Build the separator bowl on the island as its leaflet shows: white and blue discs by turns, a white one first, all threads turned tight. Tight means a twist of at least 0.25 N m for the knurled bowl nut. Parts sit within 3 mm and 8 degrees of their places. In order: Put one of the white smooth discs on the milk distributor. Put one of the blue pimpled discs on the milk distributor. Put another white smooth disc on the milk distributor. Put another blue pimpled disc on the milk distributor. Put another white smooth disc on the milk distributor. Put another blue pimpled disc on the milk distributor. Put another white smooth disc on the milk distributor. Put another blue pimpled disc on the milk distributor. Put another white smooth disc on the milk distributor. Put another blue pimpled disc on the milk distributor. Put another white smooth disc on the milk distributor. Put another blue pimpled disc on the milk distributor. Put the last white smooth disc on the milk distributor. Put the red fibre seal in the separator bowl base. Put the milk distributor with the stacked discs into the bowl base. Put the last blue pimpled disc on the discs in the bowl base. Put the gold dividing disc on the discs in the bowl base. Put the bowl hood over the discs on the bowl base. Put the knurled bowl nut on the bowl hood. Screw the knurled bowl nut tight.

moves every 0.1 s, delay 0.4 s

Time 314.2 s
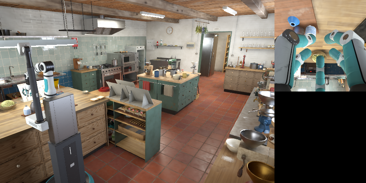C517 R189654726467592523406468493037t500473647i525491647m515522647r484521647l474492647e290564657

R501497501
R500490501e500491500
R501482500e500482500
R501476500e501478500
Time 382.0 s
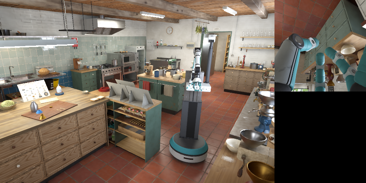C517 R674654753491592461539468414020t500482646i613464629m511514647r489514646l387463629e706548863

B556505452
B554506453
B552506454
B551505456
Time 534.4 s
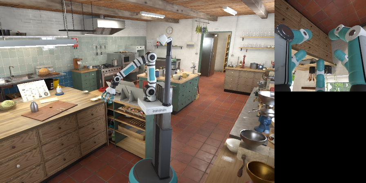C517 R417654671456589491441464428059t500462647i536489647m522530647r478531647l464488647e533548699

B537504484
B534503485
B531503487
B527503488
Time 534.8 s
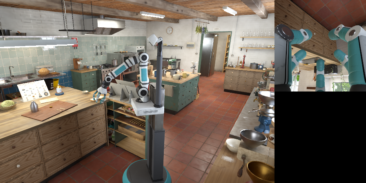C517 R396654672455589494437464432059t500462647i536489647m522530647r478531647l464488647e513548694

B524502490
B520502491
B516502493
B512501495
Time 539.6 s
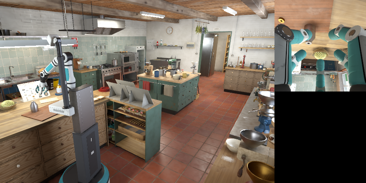C517 R211654752460589520409464480059t500462647i536489647m522530647r478531647l464488647e320548703

B515501493
B512501495
B508501497
hold
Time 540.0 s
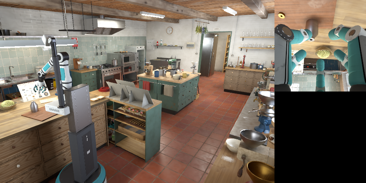C517 R202654760460589522408464483059t500462647i536489647m522530647r478531647l464488647e309548708

hold
hold
hold
hold
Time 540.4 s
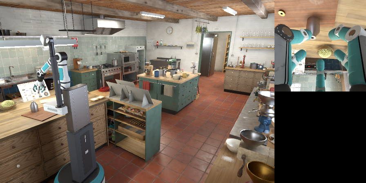C517 R199654763461589522408464484059t500462647i536489647m522530647r478531647l464488647e304548710

R491506509499500498500
R481513517497501496500
R473520524496501494500
R468522528496501492500
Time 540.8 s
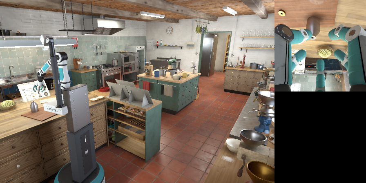C517 R199653763461589522408463484059t500462647i536489647m522530647r478531647l464488647e303548710

R466524530495501492500
R466524530495502492500
R466524530495502492500
R466523529496501493500
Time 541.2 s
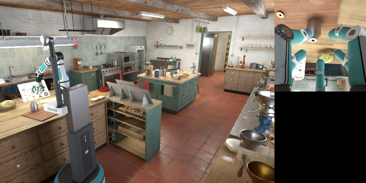C517 R190660771468593518406470486059t500462647i536489647m522530647r478531647l464488647e290549717

R467523529496501493500
R467523529496501493500
R468523529496501493500
R469522528496502494500
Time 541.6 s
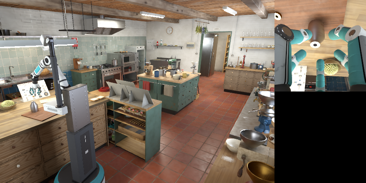C517 R174672784481598511402482491059t500462647i536489647m522530647r478531647l464488647e266558731

R472523525496502494500
R475526521497501495500
R483528515498500497500
R493528507
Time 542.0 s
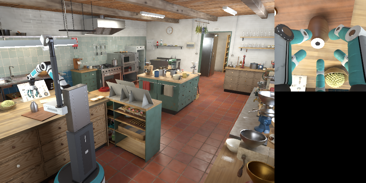C517 R159682797493600504400494493059t500462647i536489647m522530647r478531647l464488647e246576744

R500521502
R502509500
hold
hold
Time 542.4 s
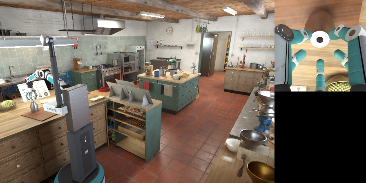C517 R150695805501600499400501495059t500462647i536489647m522530647r478531647l464488647e233599753

hold
R502504499
R502509499
R502511499
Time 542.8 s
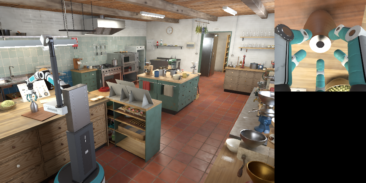C517 R150699805500600500400500495059t500462647i536489647m522530647r478531647l464488647e232602754

R502510499
hold
R502501500
hold
hold
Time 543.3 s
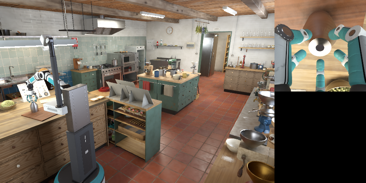C517 R150703805500600500400500495059t500462647i536489647m522530647r478531647l464488647e232604754

R501499500
Rt500502500i498500500m499498500r501498500l501501500
Rt500505500i495501500m497496500r503495500l505502500
Rm497496500
Rt500505500i495502500m497496500r503496500l505501500
Rt500505500i495502500m497496500r503496500l505501500
Rt500505500i495502500m497496500r503496500l505502500
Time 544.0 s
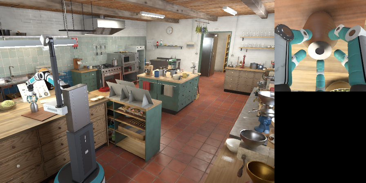C517 R150704805500600500400500495058t500463647i536489647m522530647r478530647l464488647e231604754

Rt500500499i495502500m496496500r503496500l505502500
Rt500499500i495502500m499499500r502498500l500501500
Rt500504499i496501498m497496498r503496498l504501498
Rt500511496i489504494m492489494r508489494l513504494
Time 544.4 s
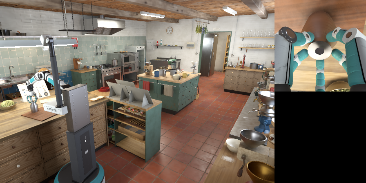C517 R150704805500600500400500495046t500469647i530490647m518525647r482525647l470490647e231604754

Rt500517493i481506489m488482489r512483489l521507489
Rt500517492i478507488m486480488r514481488l523508488
Rm487481488l521507489
hold
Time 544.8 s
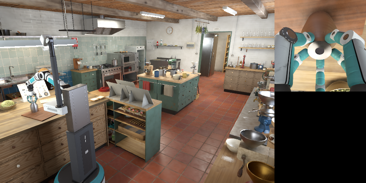C517 R150704805500600500400500495042t500470647i526491647m517523647r483523647l472491647e231604754

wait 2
R502497500
R502493500
R501486500
R502476500
R504466498500502500500
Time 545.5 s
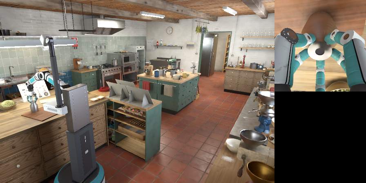C517 R150705805500600500400500495039t500472646i525492646m516522646r484522646l474492646e231604754

R514463490500508500500
R524465482500514500500
R531470476500518500500
R533474474500521500500
